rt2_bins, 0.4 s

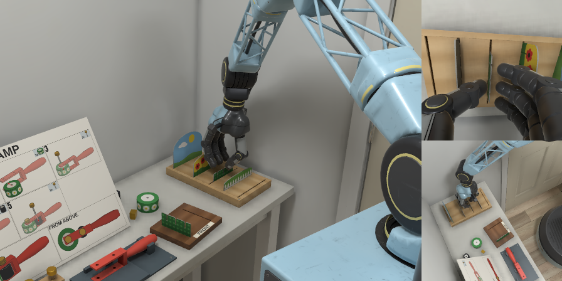R 832 -221 77, 11 4 -99, 96 25 12, 11, tips 0 -18 176, 30 17 178, 0 16 178, -30 16 178. Camera -268 657 812, 72 -54 -43, -59 -81 3

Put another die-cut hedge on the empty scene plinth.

0 127 129 118 127 126 128 236 128 128 128 128 128 128 128 128 128 128 128 128
